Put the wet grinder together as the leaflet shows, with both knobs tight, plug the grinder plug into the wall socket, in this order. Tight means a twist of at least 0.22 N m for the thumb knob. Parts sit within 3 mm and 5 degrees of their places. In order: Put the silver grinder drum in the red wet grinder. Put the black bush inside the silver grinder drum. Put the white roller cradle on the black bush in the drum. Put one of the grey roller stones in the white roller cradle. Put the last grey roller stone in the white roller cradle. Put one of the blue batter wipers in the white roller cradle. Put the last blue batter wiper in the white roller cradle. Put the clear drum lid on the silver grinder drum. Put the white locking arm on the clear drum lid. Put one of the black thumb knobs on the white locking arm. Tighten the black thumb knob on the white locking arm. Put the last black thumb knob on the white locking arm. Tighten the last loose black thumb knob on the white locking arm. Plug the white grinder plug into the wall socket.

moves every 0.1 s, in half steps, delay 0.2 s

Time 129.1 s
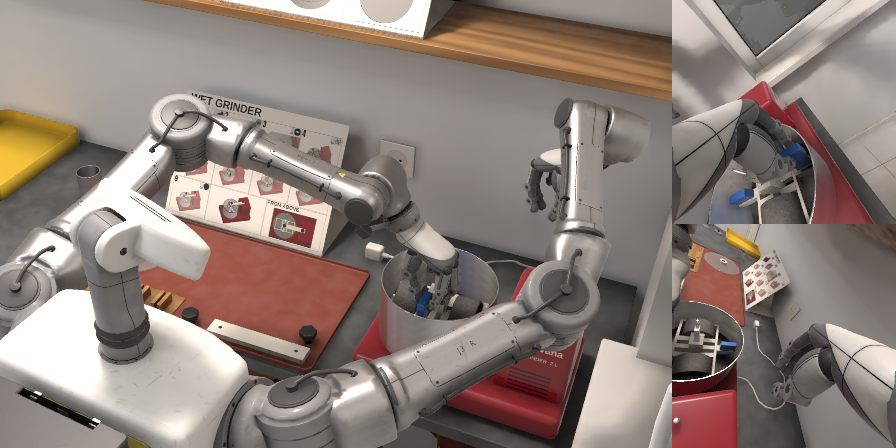C536 R599720560500600500449500586020t516533634i526569635m507569635r489543572e578694464 L545748530498600497408499540009t516465634i526441636m507440635r489453560e438679554

L496508500
L496508500
L497508498
L497506498
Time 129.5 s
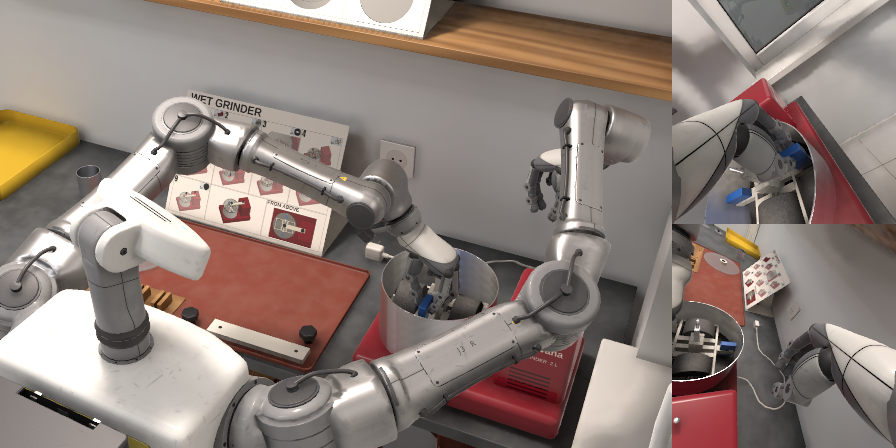C536 R599720560500600500449500586020t516533634i526569635m507569635r489543572e578694464 L545750530498600497408499539009t516465634i526441636m507440635r489453560e438680554

hold
hold
hold
L497512498
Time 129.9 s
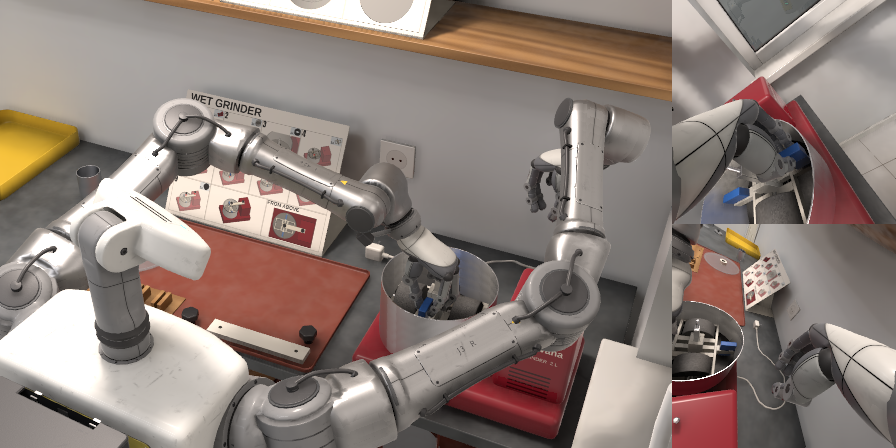C536 R599720560500600500449500586020t516533634i526569635m507569635r489543572e578694464 L545752530498600497408499539009t516465634i526441636m507440635r489453560e438681555

L498528499
L498534499
L498530499
L497524498e508514498
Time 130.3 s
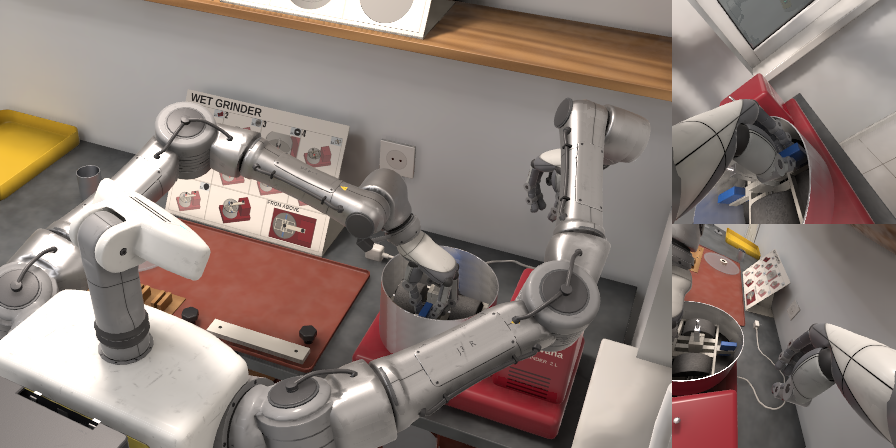C536 R599720560500600500449500586020t516533634i526569635m507569635r489543572e578694464 L545756531498600497408499539009t516465634i526441636m507440635r489453560e439682555

L497516498
L497506498
L497502498
hold
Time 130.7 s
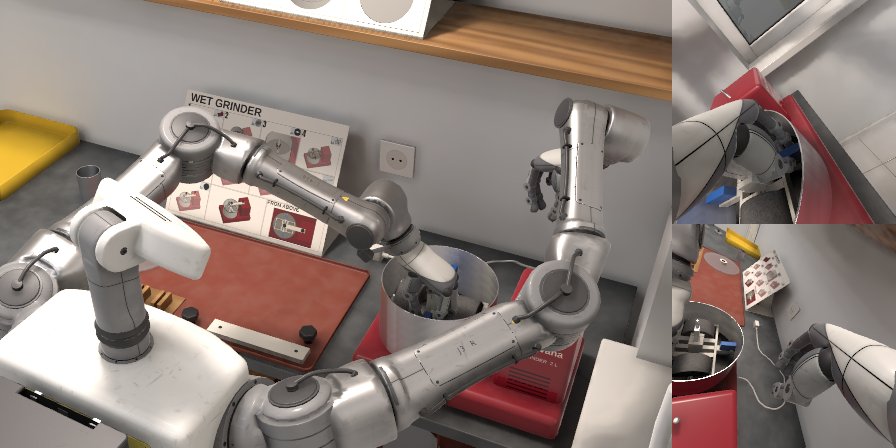C536 R599720560500600500449500586020t516533634i526569635m507569635r489543572e578693464 L546761530498600497408499539008t516465634i526441636m507440635r489453560e440685555

hold
hold
Lt502490497i499506498m499504499
Lt500501500i500501500m500501500
L496498500i500499500m500499500
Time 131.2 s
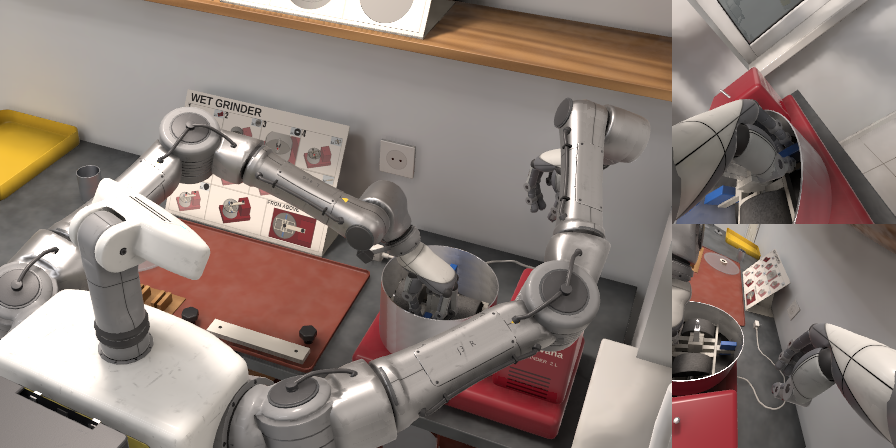C536 R599720560500600500449500586020t516533634i526569635m507569635r489543572e578694464 L546761530498600497408499539009t516465634i526441636m507440635r489453560e440685555

hold
Lt500500499i500499500m500499500
Li500498500m500499500
Lt499504500i500494500m500494500
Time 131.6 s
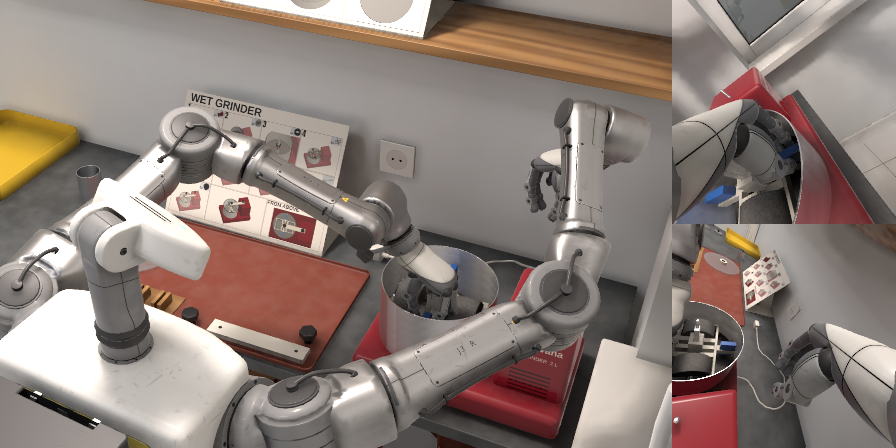C536 R599720560500600500449500586020t516533634i526569635m507569635r489543572e578694464 L545761530498600497408499539012t516467634i526439636m507438635r489453560e440685555

Lt499508500i499488499m500489500r500502505
Lt498510500i500486499m500487500
Lt498511500i500487499m500488500r500501506
Lt498510500i500488500m500489500r500501506
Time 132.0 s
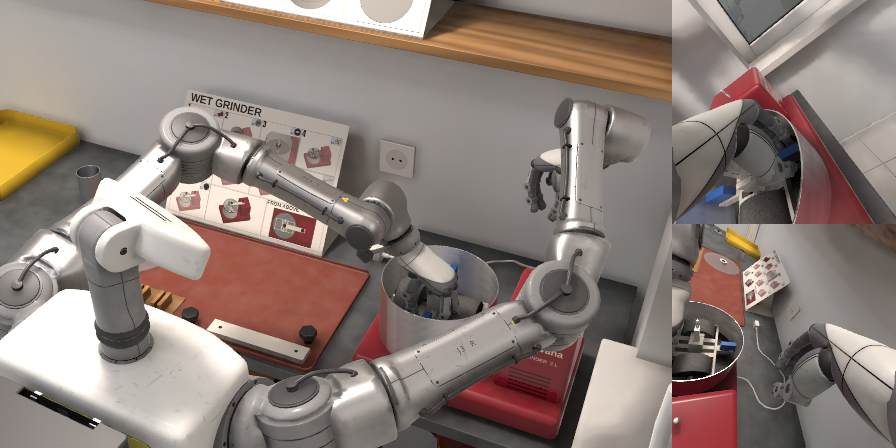C536 R599720560500600500449500586020t516533634i526569635m507569635r489543572e578693464 L545761530498600497408499539025t515473634i525431636m507430635r489454563e440685555

Lt498511500i500489500m500489500r500501505
Lt498511500i500489500m499489500r500502504
Lt498511500i500489500m499489500r500501502
Lt498509500i500490500m500490500
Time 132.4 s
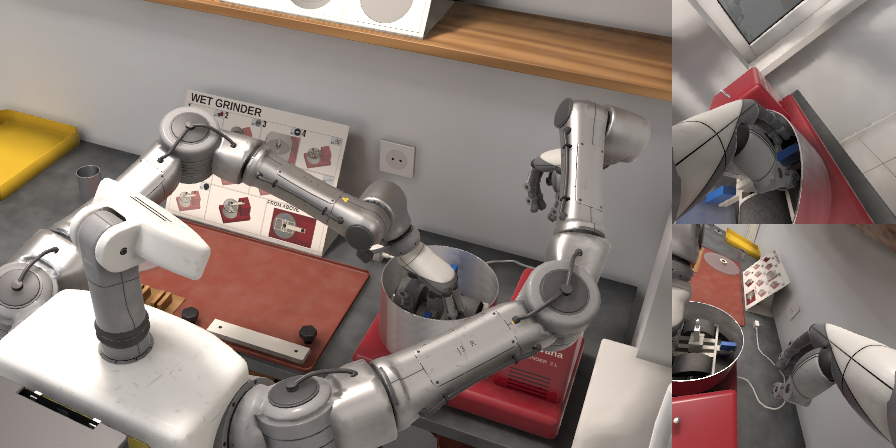C536 R599720560500600500449500586020t516533634i526569635m507569635r489543572e578693464 L545761530498600497408499539053t513486634i526416635m507416635r489456570e440685555

Lt499505500
Lt500501500
Lt500499500m500499500
Lt500498500
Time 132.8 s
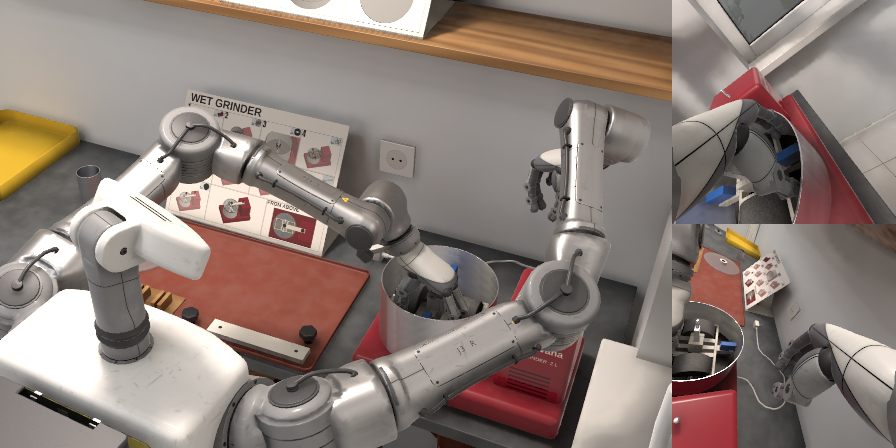C536 R599720560500600500449500586020t516533634i526569635m507569635r489543572e578693464 L545761530498600497408499539074t511495634i526405635m507404635r489457571e440685555

hold
L498496499
hold
L497494498
L497488498
L497470498
L497448498
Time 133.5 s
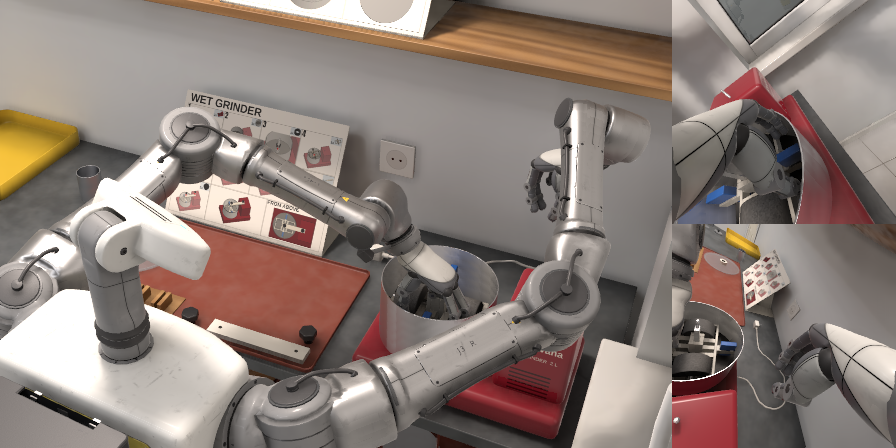C536 R599720560500600500449500586020t516533634i526569635m507569635r489543572e578693464 L546760530498600497408499539073t511494634i526404635m507404635r489457571e440685555

L493426500
L486408503500498500500e485462497
L470408514500496500500e470454502
L448424528500492500500e450456511
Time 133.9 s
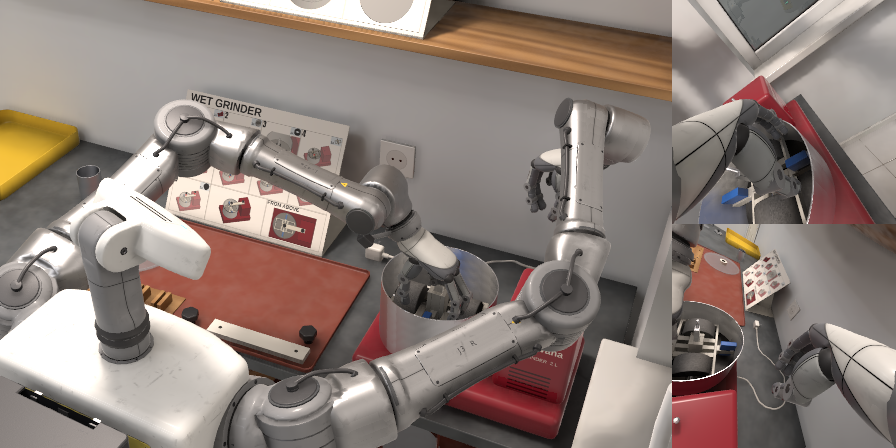C536 R599720560500600500449500586020t516533634i526569635m507569635r489543572e578693464 L545751530498600497408500539073t511494634i526404635m507404635r489457571e438680555

L425452546500486500500e427466521
L404478564500482500500e408474528
L391498572499480502500e397484531
L386508574501480503500e394490527
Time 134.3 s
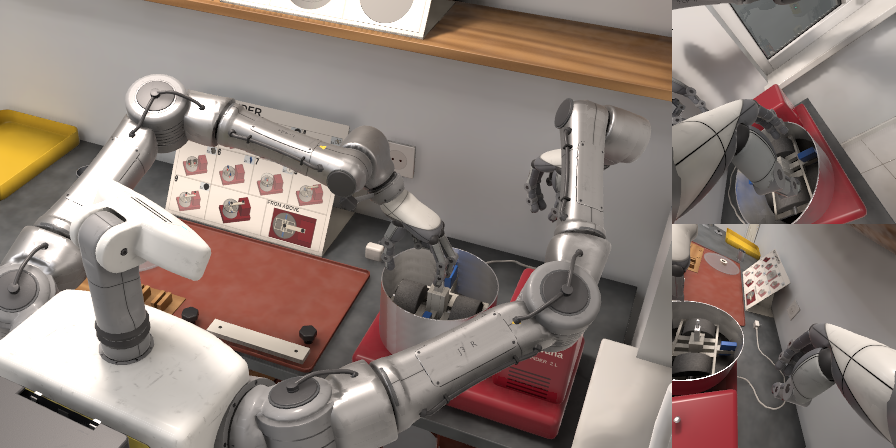C536 R599720560500600500449500586020t516533634i526569635m507569635r489543572e578694464 L536735536499600497406500533073t511494634i526404635m507404635r489457571e426669557

L384514573502480501500e393496521
L385518571502480501500e395500515
L387520572501480503500e398506510
L387524572499480502500e401512505
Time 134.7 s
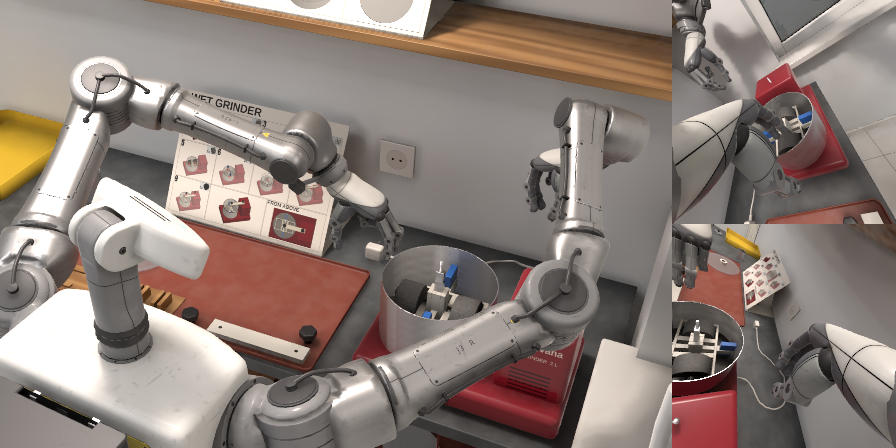C536 R598720560500600500449500586020t516533634i526569635m507569635r489543572e578694464 L513736552500600497402500519073t511494634i526404635m507404635r489457571e402665562

L386530574499480502500e402516501
L387530572502478501500
L389532569502478501500
L389534569502480501500e416524491
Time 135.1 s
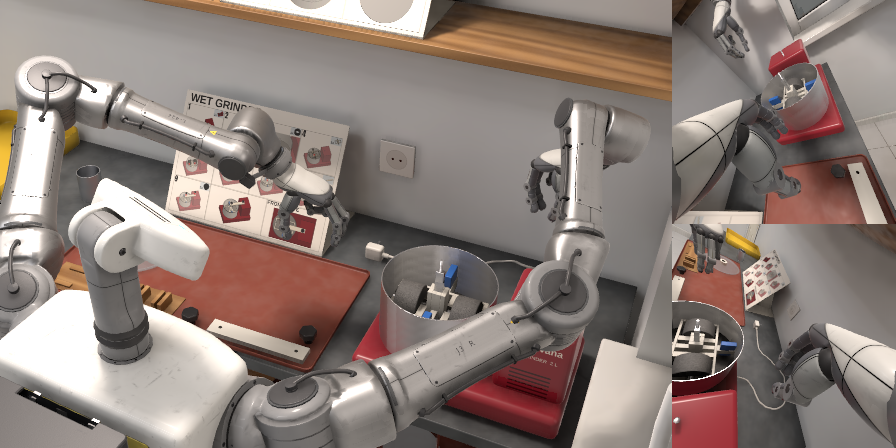C536 R599720560500600500449500586020t516533634i526569635m507569635r489543572e578694464 L489741568500600497400500504073t511494634i526404635m507404635r489457571e379666563

L391534570502480501500e423522486
L391532570502480501500e427524484
L391534570501480503500e433526483
L389534569501480503500e439522480
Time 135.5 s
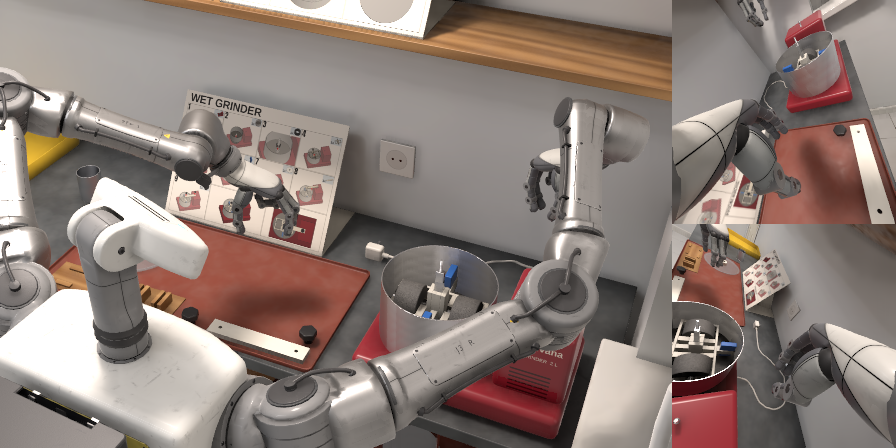C536 R598719560500600500449500586020t516533634i526569635m507569635r489543572e578694464 L466748583500600498401500488073t511494634i526404635m507404635r489457571e359671560

L390534567502480501500e445520479
L391532570502480501500e451522480
L391532570502478501500e457522482
L391532570502478501500e463520483
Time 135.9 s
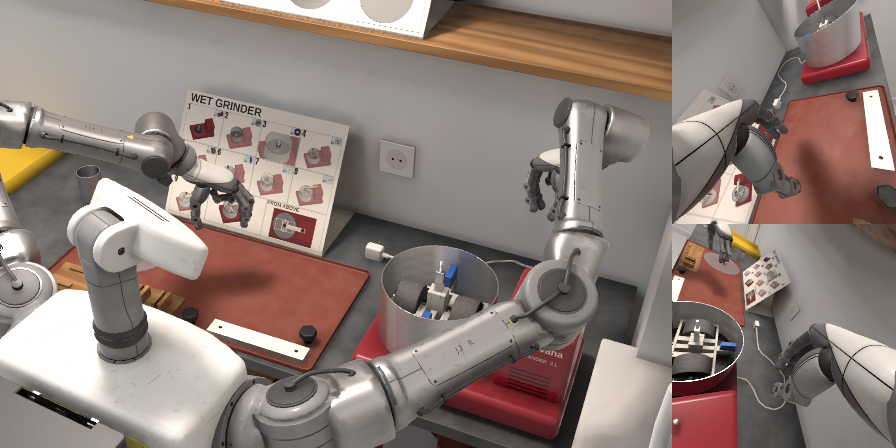C536 R598720560500600500449500586020t516533634i526569635m507569635r489543572e578694464 L442756599500600499404500474073t511494634i526404635m507404635r489457571e344675555

L392532568502480501500e470522488
L392532568502480501500e477522492
L393534569502480501500e485524497
L394536567502480501500e492524502
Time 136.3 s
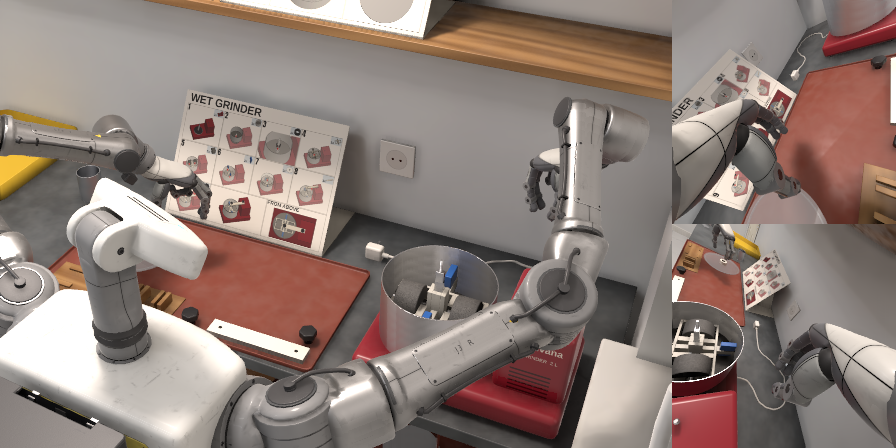C536 R598719560500600500449500586020t516533634i526569635m507569635r489543572e578694464 L419763614500600499409500459073t511494634i526404635m507404635r489457571e334680550

L405542558502480501500e498524506
L421548549502484501500
L444550535502490501500
L468546520502494501500
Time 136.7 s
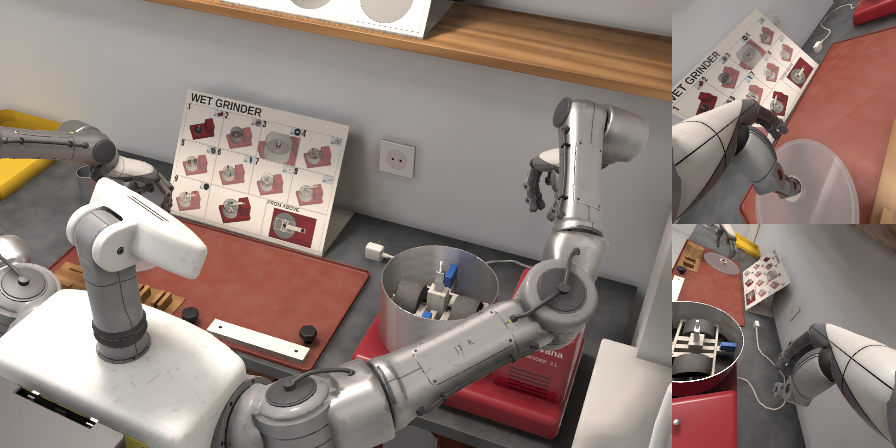C536 R598719560500600500449500586020t516533634i526569635m507569635r489543572e578694464 L397772628501600499416500446073t511494634i526404635m507404635r489457571e331684549

L485534509502496501500
L494522501
L499512497
hold
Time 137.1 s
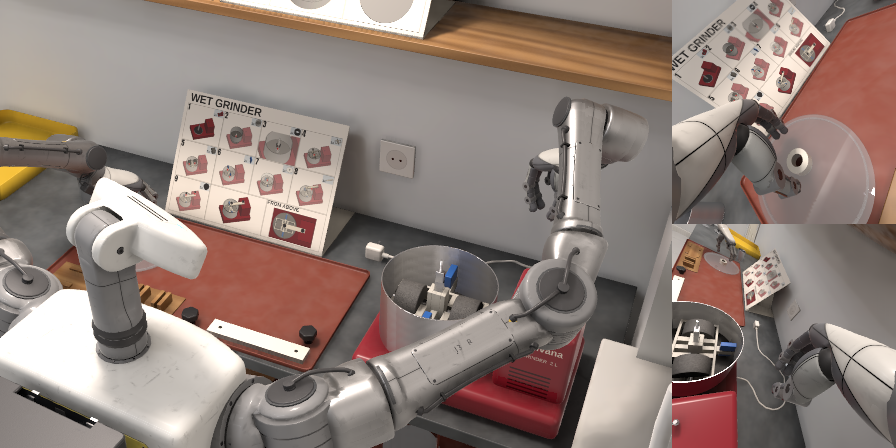C536 R598719560500600500449500586020t516533634i526569635m507569635r489543572e578694464 L388782634500600499419500442073t511494634i526404635m507404635r489457571e332690551

hold
hold
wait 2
L505496496
hold
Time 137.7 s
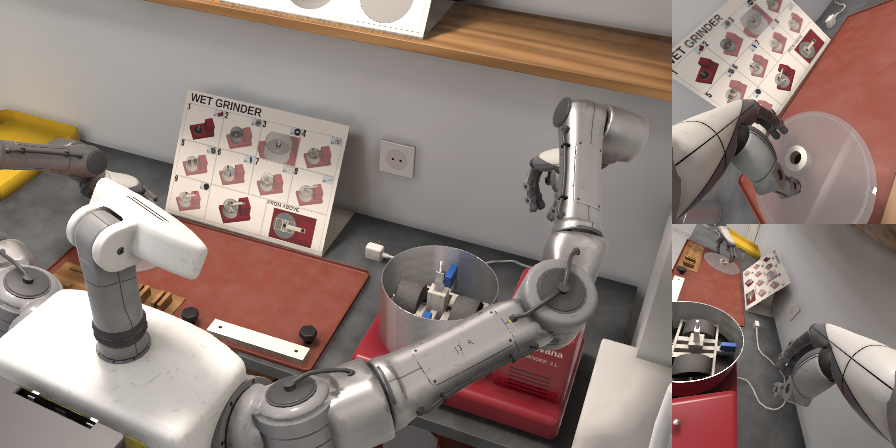C536 R598719560500600500449500586020t516533634i526569635m507569635r489543572e578694464 L388783634500600500419500441073t511494634i526404635m507404635r489457571e332691552

hold
hold
L502514497t501496500i500504500m500503500
L505530496t501495500i500506500m500505500
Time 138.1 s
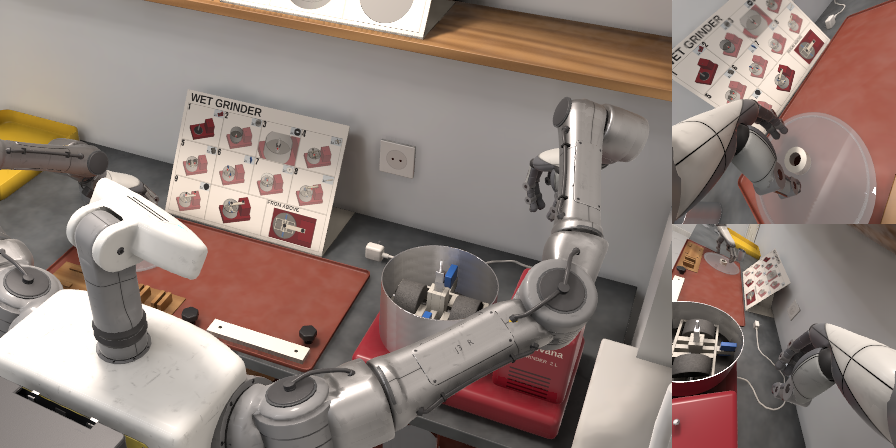C536 R598719560500600500449500586020t516533634i526569635m507569635r489543572e578694464 L389783634500600500419500441073t511494634i526404635m507404635r489457571e332691552

L505538496t501495500i500506500m500505500
L502534497t501495500i500506500m500505500
L500520496t501495500i500505500m500505500
Li500505500m500505500
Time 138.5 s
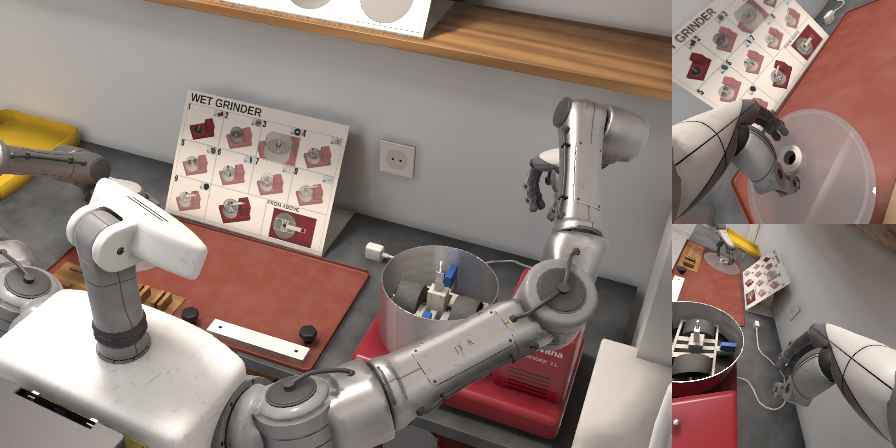C536 R598719560500600500449500586020t516533634i526569635m507569635r489543572e578694464 L390789634500600500419500441064t512490634i526410635m507409635r489457571e333693553

L499496497t501496500i500505500m500505500
Lt501496500i500505500m500505500
Lt501496500i500505500m500505500
Lt501496500i500504500m500505500
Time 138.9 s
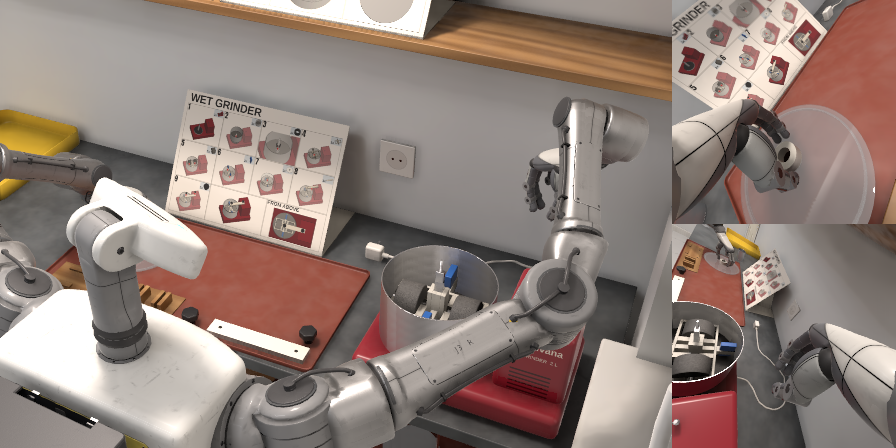C536 R598719560500600500449500586020t516533634i526569635m507569635r489543572e578694464 L390792634500600500419500441053t513485634i526416635m507414635r489457571e334695554

Lt501496500i500504500m500505500
Lt500501500i500504500m500505500
Li500504500m500505500
Li500504500m499500500
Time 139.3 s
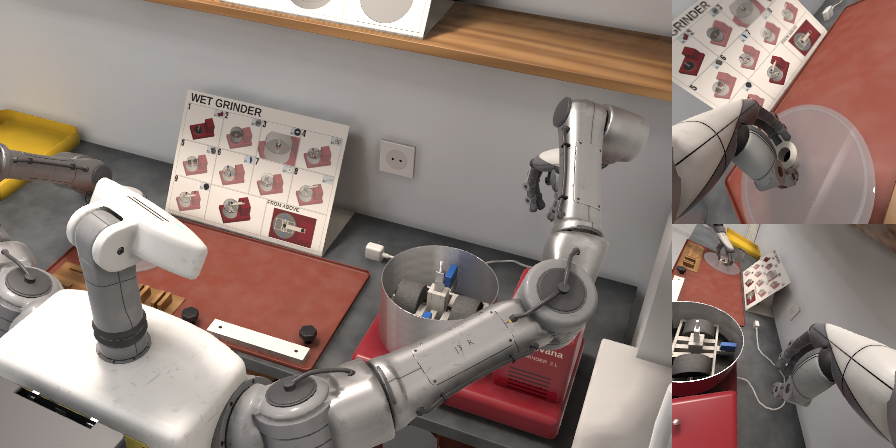C536 R598719560500600500449500586020t516533634i526569635m507569635r489543572e578694464 L390792634500600500419500441043t514480634i526421635m507421635r489457571e334695554

Li500504500m500499500
Li500504500
Lt500496500i500501500m500502500
Lt501488499i499504499m500506498r500500498
Lt502480497i499507498m500509497r500500497
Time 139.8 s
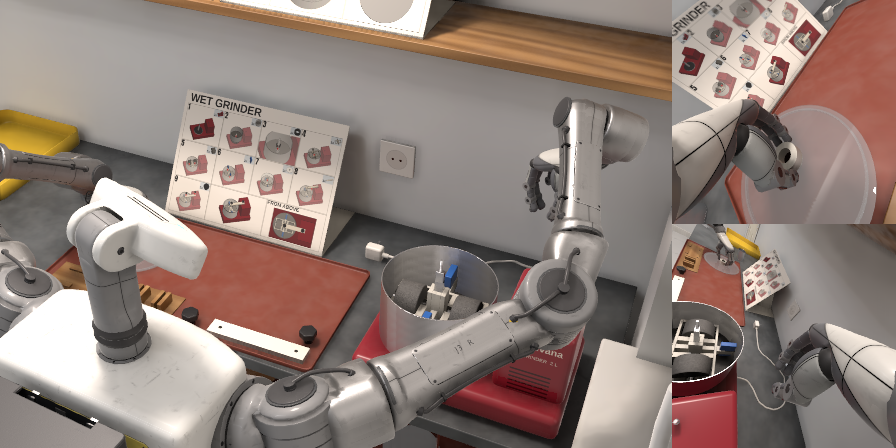C536 R598719560500600500449500586020t516533634i526569635m507569635r489543572e578694464 L390792634500600500419500441042t513483634i526426635m507422635r489457571e334695554

Lt501479496i499509497m500509497r500500497
Lt501479496i499511497m500510497r500500497
L501492498t501480496r500500497
L501484498t501480496r500500497
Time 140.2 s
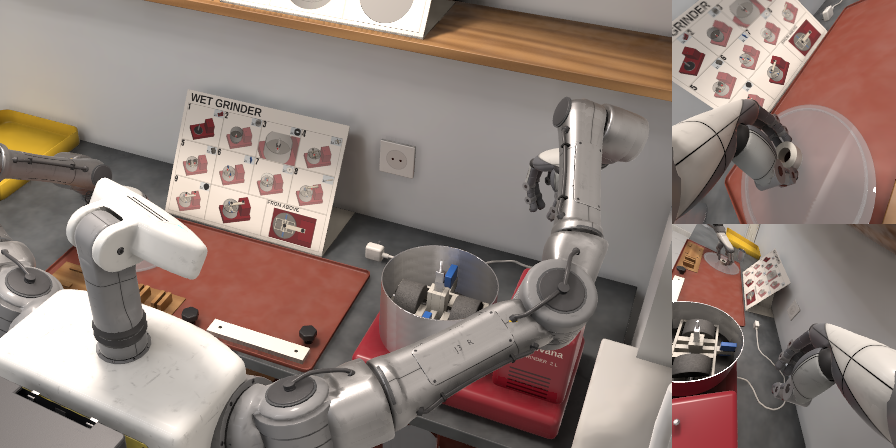C536 R598719560500600500449500586020t516533634i526569635m507569635r489543572e578694464 L389792634500600500419500441037t514479634i526427635m507425635r489457568e334695554

L499466497t501480496r500500497e503484499
L500448496t501479496r500499497
L504430493t501479496r500499497
L508422491t501479496
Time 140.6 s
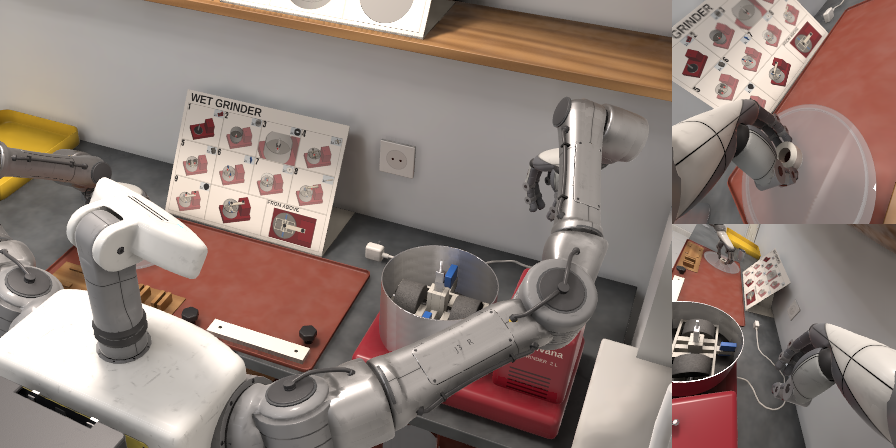C536 R598719560500600500449500586020t516533634i526569635m507569635r489543572e578694464 L389789634500600500419500441037t514480634i526427635m507425635r489457565e333693553

L523422486t501479496r500499498
L543428478t501480496
L569438464t501480496r500499499e513466499
L590446453t501480496r500498499e521466504
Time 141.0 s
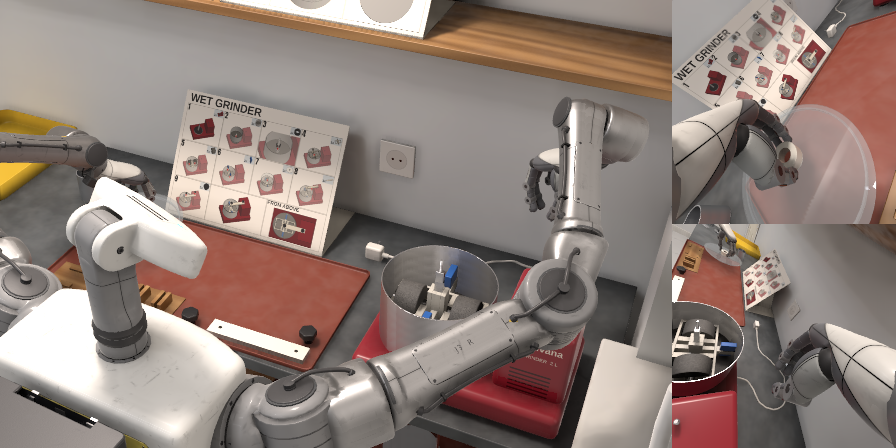C536 R598719560500600500449500586020t516533634i526569635m507569635r489543572e578693464 L392774632500600500419500441037t514480634i526427635m507425635r489455562e330686550

L604450446t501479496e527470510
L612456441t501479496e532476516
L615458441t501479496e539480521
L613460440t501480496e544482524
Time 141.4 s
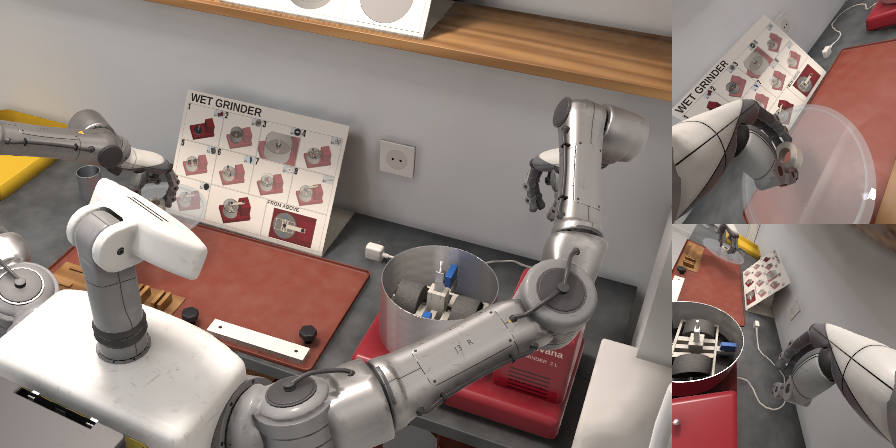C536 R598719560500600500449500586020t516533634i526569635m507569635r489543572e578694464 L409762624500600500419500441037t514479634i526427635m507425635r489453560e333679549

L613460440t501480496e552482526
L613460440t501480496e560482529
L613458440t501479496
L612458441t501479496
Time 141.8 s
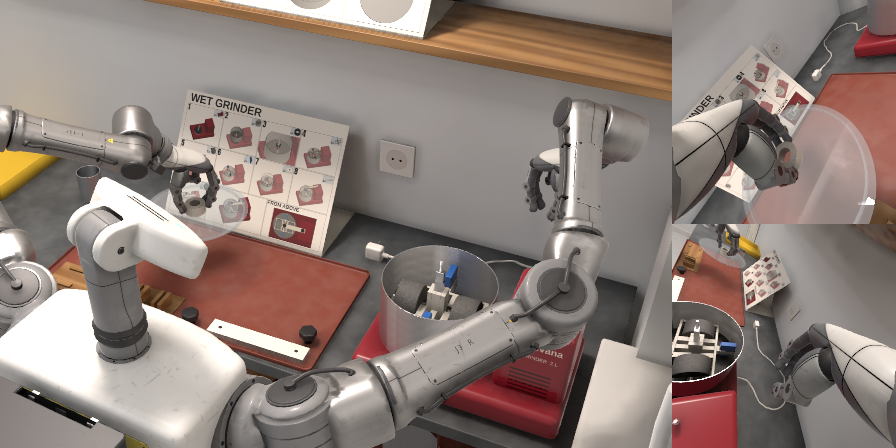C536 R598719560500600500449500586020t516533634i526569635m507569635r489543572e578694464 L433754612500600500419500441037t514479634i526427635m507425635r489453560e341675553

L614458442t501479496
L612460441t501479496e588476526
L612460441t501479496e594472520
L613458440t501479496e599474516
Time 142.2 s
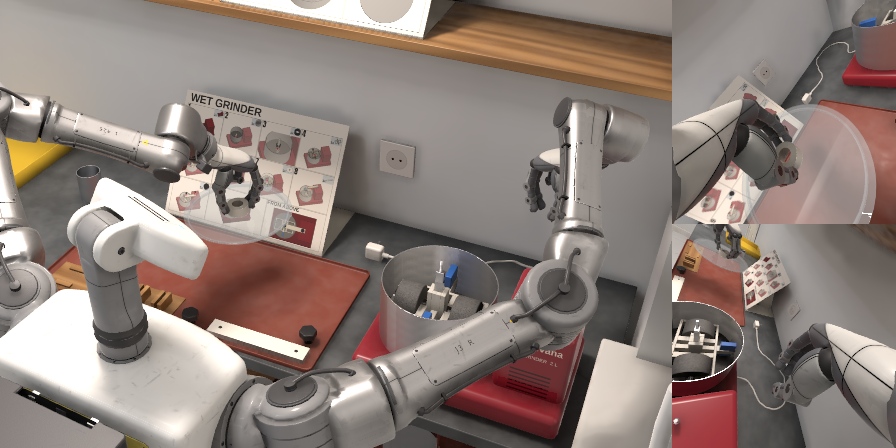C536 R598719560500600500449500586020t516533634i526569635m507569635r489543572e578694464 L458746600500600500419500441037t514479634i526427635m507425635r489453560e355671558

L613458440t501479496e602478511
L612460441t501479496m499509498e605478506
L610462440t501479496e607480500
L611466439t501480495e610482495
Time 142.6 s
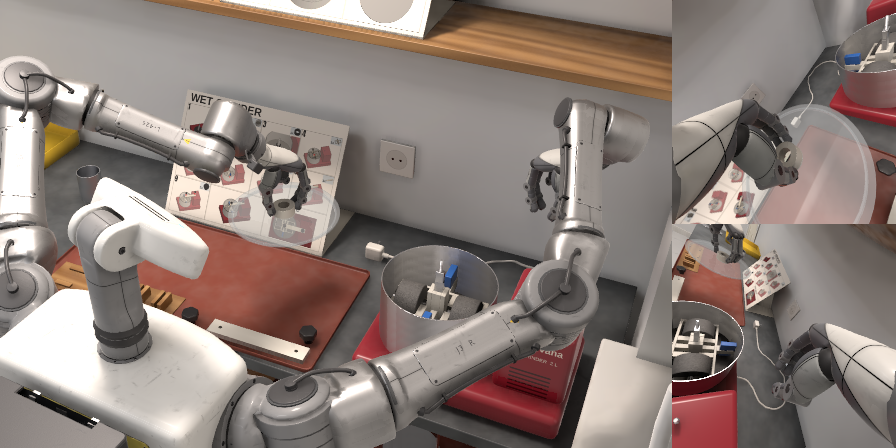C536 R598720560500600500449500586020t516533634i526569635m507569635r489543572e578694464 L482738588500600500419499441037t514479634i526427635m507425635r489453560e375665561

L611472436t501480496m500510497e612486489
L610476433t501480496e613490483
L608484432t501480496e612496477
L607488431t501480496e614502471
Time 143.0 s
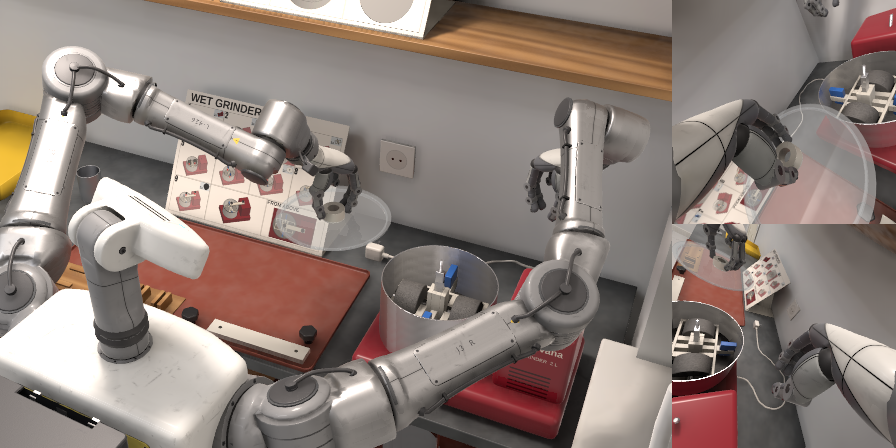C536 R599720560500600500449500586020t516533634i526569635m507569635r489543572e578693464 L507731575499600500419499441037t514479634i526427635m506425635r489453560e398660560

L608492429t501480496e613508466
L605496430t501480496e613512459
L598498433t501480496e605516456
L587500439t501480496e592520457
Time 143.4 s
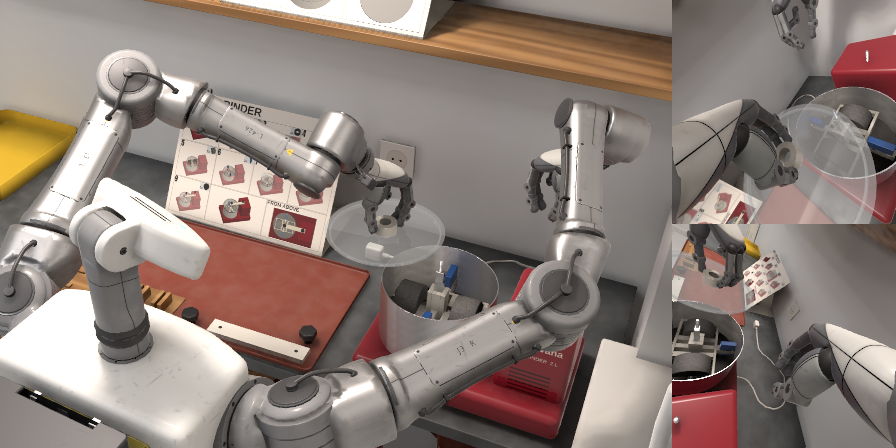C536 R599720560500600500449500586020t516533634i526569635m507569635r489543572e578694464 L530729560499600499419499441037t514479634i526427635m507425635r489453560e422659554

L565504454t501480496i498510498e571520465
L544504469t501480496e550518475
L520504484t500480496
L505502496t500480495
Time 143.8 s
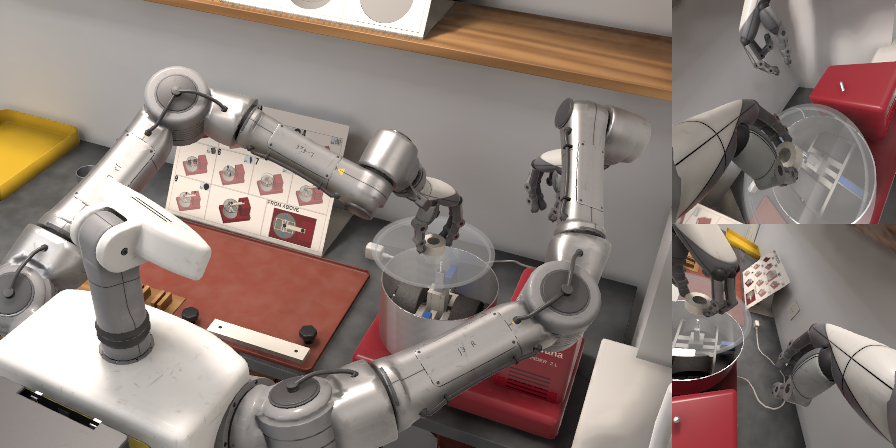C536 R599720560500600500449500586020t516533634i526569635m507569635r489543572e578694464 L550730547499600500419499441037t514479634i526427635m507425635r489453560e441661544

Lt500480495
Lt500480495
Lt500480496
Lt500480496
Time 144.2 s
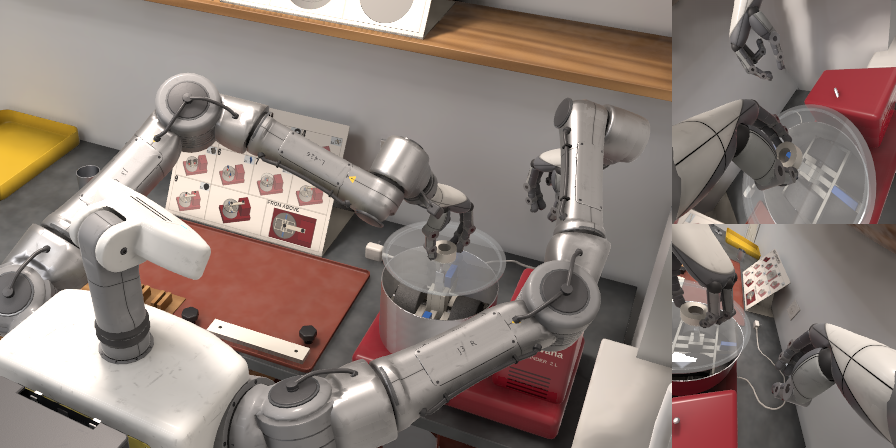C536 R598720560500600500449500586020t516533634i526569635m507569635r489543572e578693464 L553731546500600500419500441037t514479634i526427636m507425636r489453560e444663543

Lt500480496
Lt500480496
Lt500480496
Lt500480496
Lt500480496
